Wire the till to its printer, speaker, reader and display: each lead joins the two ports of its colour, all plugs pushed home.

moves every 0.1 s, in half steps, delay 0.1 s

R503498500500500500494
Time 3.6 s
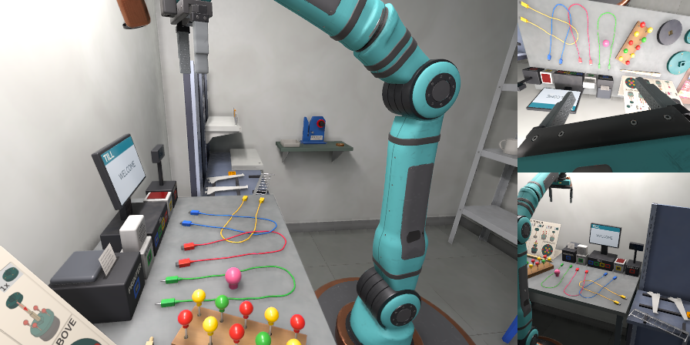C520 R468496377500600500546500411110

R500512506499500502500
R498536514496502507489
R495566525495502512500
R491588532491502516494
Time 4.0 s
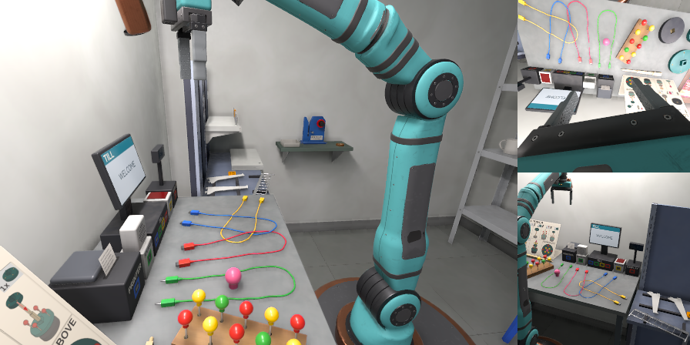C520 R467502379497600498545500411097

R487602536490502518500
R486610541490504521493
R488612539490504521500
R486614541492504522494
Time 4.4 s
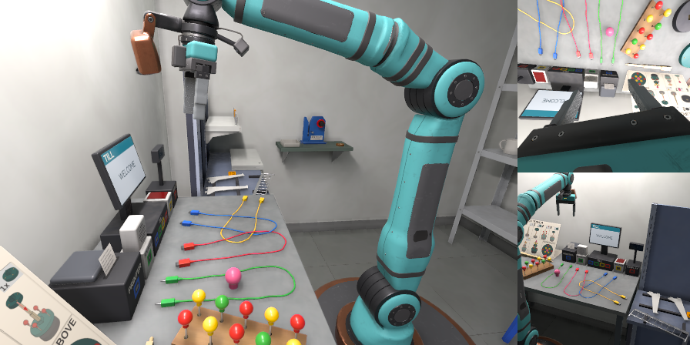C520 R464522386485599492544500410084

R486614541490504521500
R485614542492504522494
R486614544490504521500
R486614544492504522494
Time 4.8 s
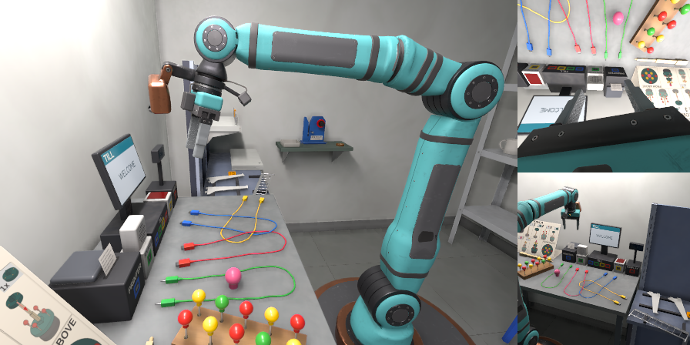C520 R461543393473595487542500409072

R486614541492504522500
R486612541493504520493
R486612541493504520500
R485612542490504521494
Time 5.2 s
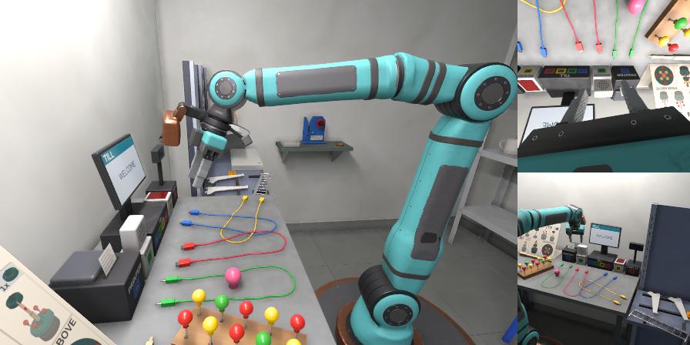C520 R458565401461590483540500408059

R488612542492504522500
R486612544492504522481
R488610542493504520500
R488604539492504519500
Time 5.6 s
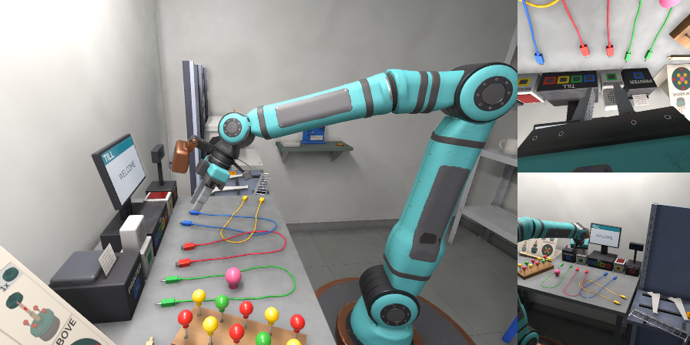C520 R455586408449583479538500407034

R490594536494504516500
R491582532497504513500
R494566526498502509500
R496552520
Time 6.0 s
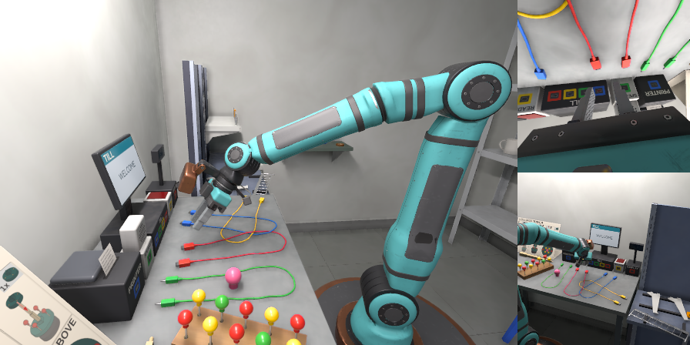C520 R453602415441578478536500407034

R500534513
hold
R502502501
hold
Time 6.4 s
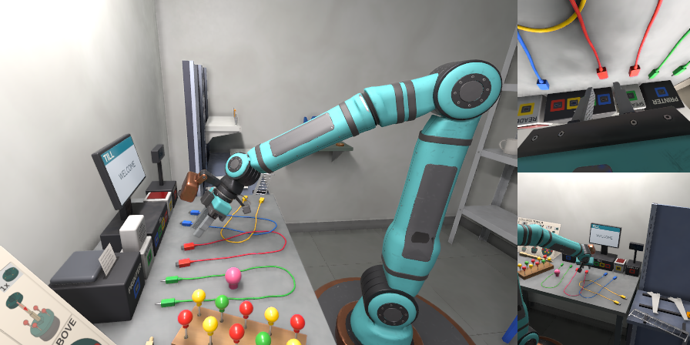C520 R453606416441577477536500407034

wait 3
R503496500
R504494498
hold
hold
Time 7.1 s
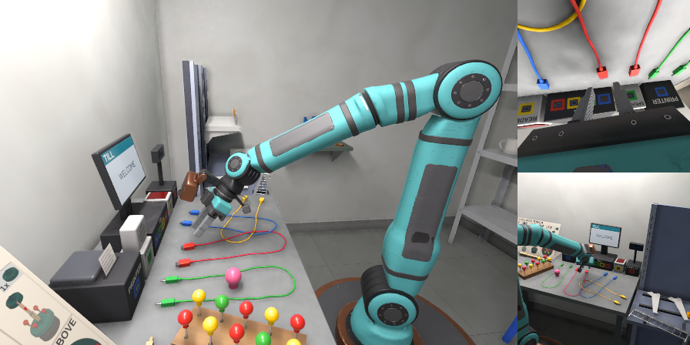C520 R453606416441578477536500407034

hold
R495516496
R487534494
R481548492
R482546493
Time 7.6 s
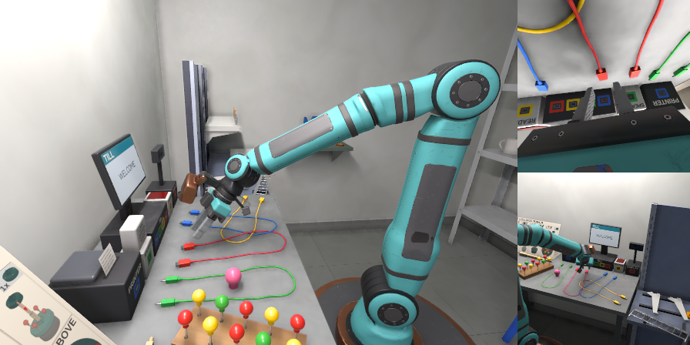C520 R452610415441578477536500407034

R488536492
R491526495
R495512496
hold
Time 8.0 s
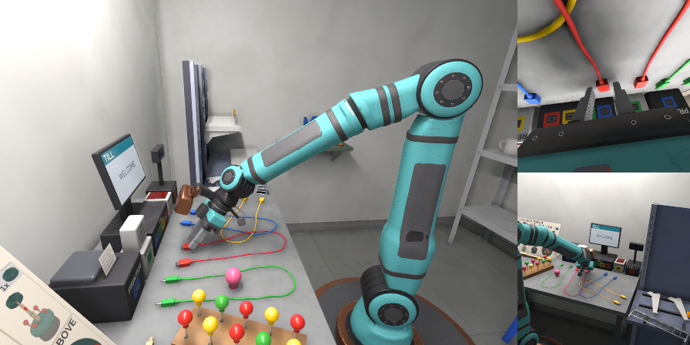C520 R449617414441578477536500407034

hold
R503498500502500501466
hold
hold
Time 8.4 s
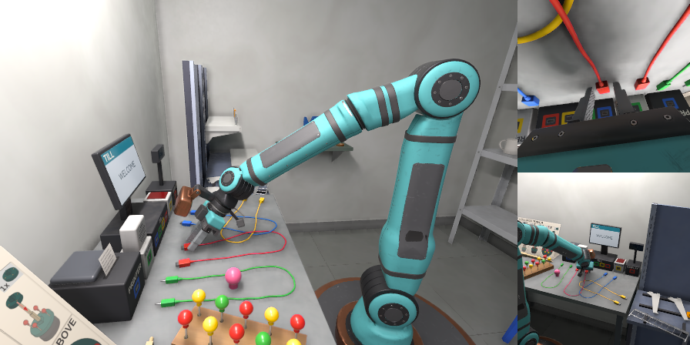C520 R449617414441578478536500407021

hold
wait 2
R497476516
R493456536500502500500
R487442568500506500500
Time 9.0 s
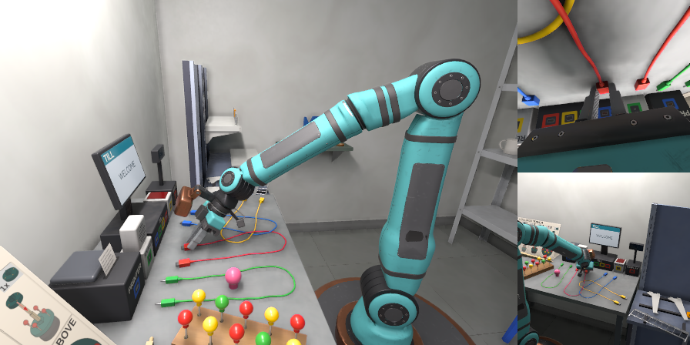C520 R448615416441577478536501407019

R482448592500510500500
R478464615500512500500
R473478627500512500500
R474490633500512500500
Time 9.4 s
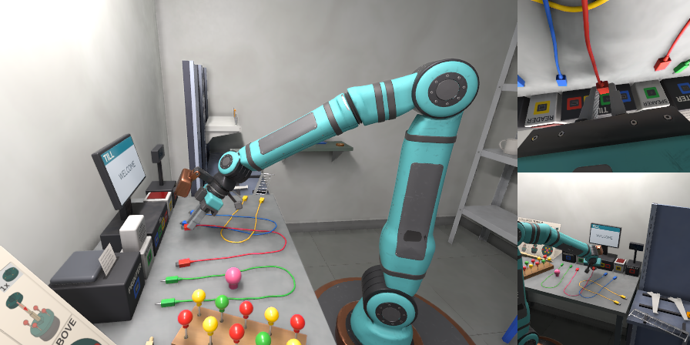C520 R445607433440578481530500405019

R474494633500512500500
R474496633502512501500
R475496631502512501500
R475498631502512501500
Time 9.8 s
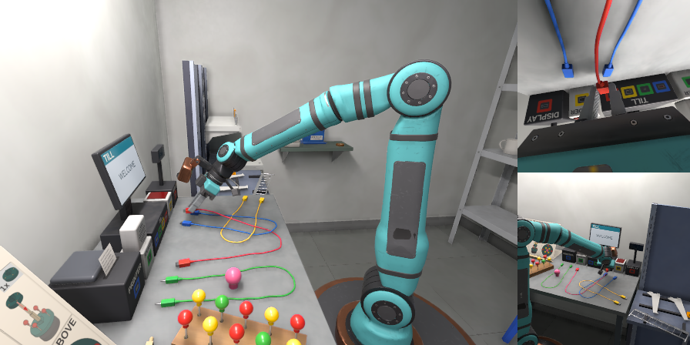C520 R440606457439577485524499403019

R474498630500512500500
R470498624501510498500
R466500611501510498500
R460506581502508501500
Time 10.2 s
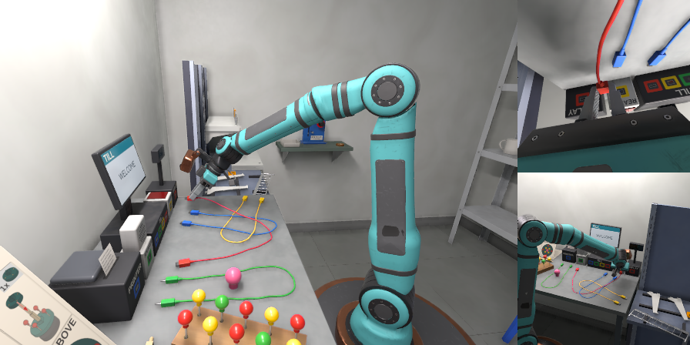C520 R434606480438578489517499401019

R453512549502506501500
R453510518
R461506503
R477500496
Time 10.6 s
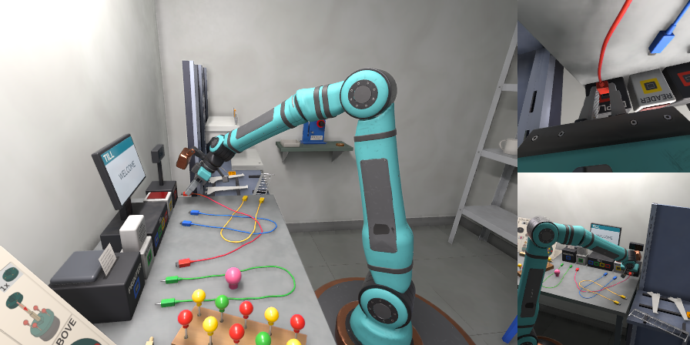C520 R426609489438578491514500401019

hold
hold
hold
hold
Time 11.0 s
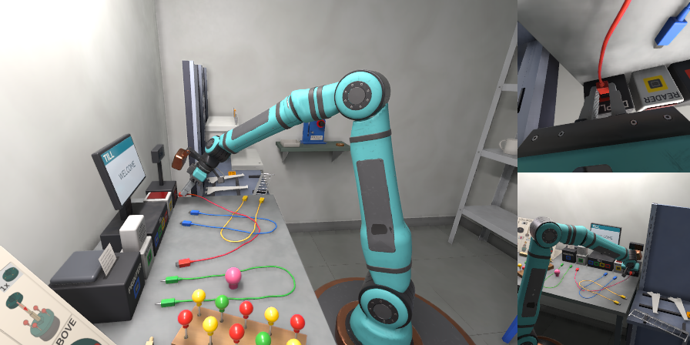C520 R424609489438578491514500401019

hold
R498496499
R496494499499502502500
R493494499
R490496499
R488496498502500501500
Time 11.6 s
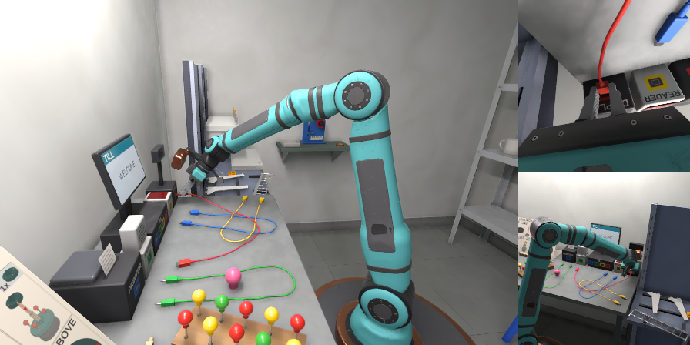C520 R423609489437577491513499401019

R488496498
R487496497500500503500
R484496497
R480496496
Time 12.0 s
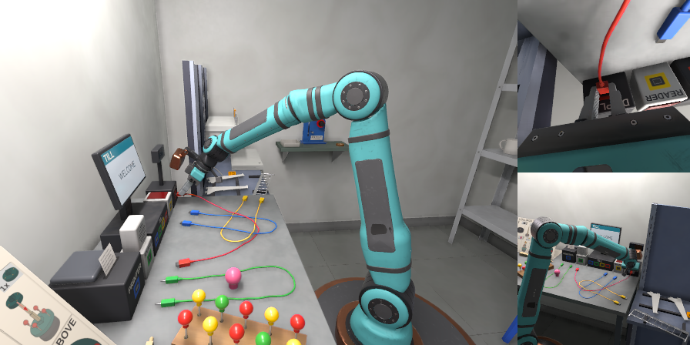C520 R422609489438578492513499401019

R477496496500500506500
hold
hold
hold
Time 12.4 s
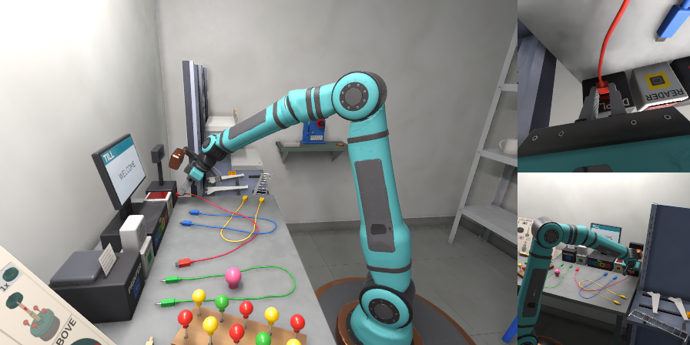C520 R421609489439579491513499401019

hold
hold
R478496495500500513500
R475496495500500516500
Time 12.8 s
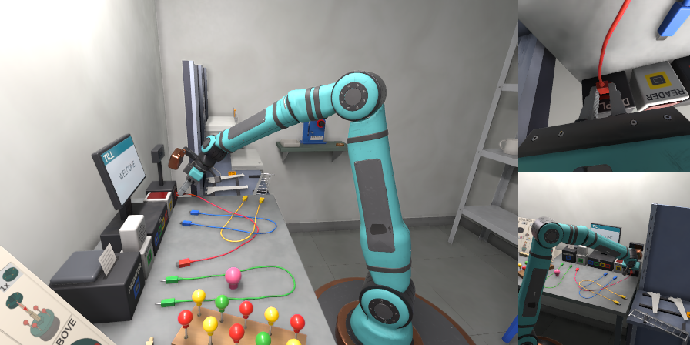C520 R421609489439578491513500401019

hold
R477494496498502512500
hold
hold
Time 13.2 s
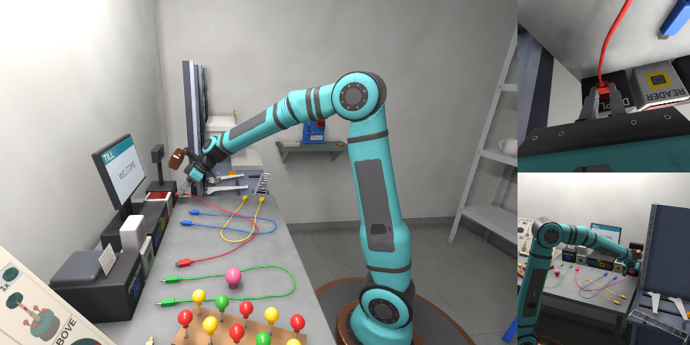C520 R420609489436577491513500401019

hold
R488496498500502506500
R498496499500502503500
R500496500502500501500
R498496499500500503511
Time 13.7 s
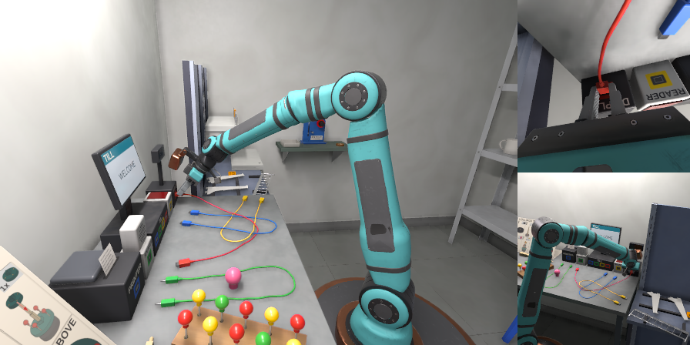C520 R420609489437577491513500401019

hold
hold
hold
R506492500
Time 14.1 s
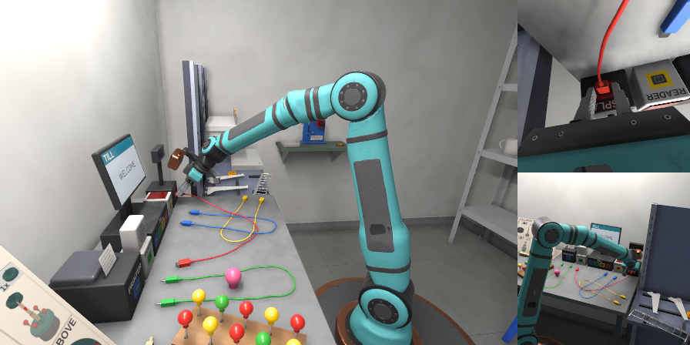C520 R420609489436576491513500401030

R518478497
R533462492500502500500
R549448471500506500500
R555446447500512500500
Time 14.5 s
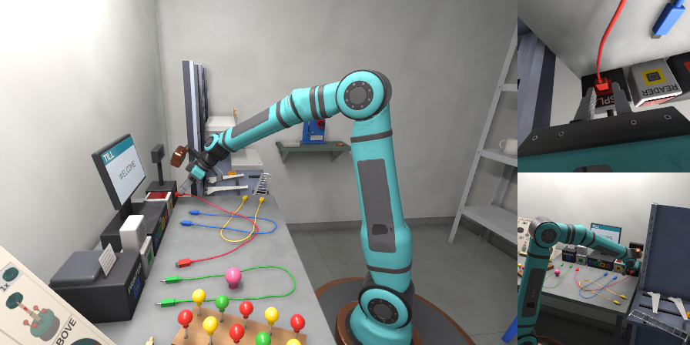C520 R424604487436576492512500401030

R553458419500516500500
R549470402500518500500
R545488394500518500500
R544498393500518500500
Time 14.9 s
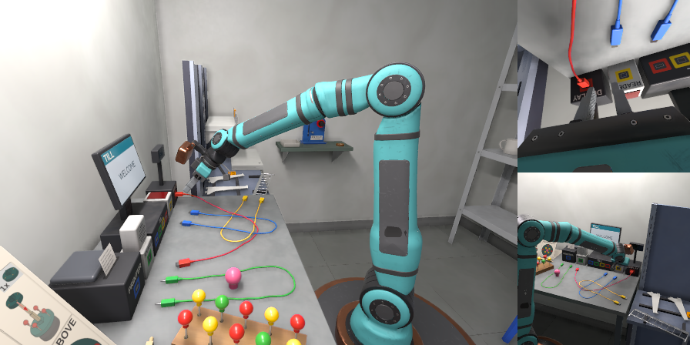C520 R433598471435576499501500400030

R542512399498516499500
R538524406498514499500
R532534422498512499500
R526536435500512500500
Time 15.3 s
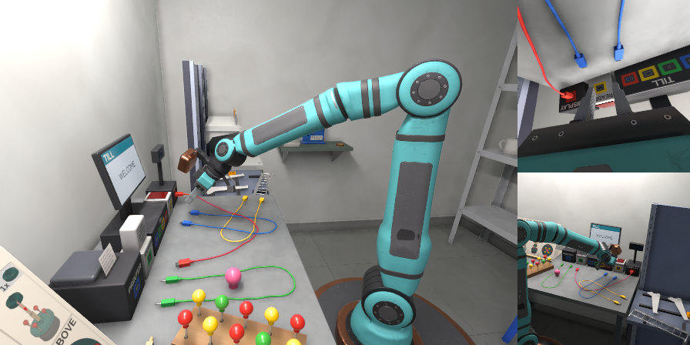C520 R440602454436576505491499400030

R522532450
R518526463
R513514479
hold
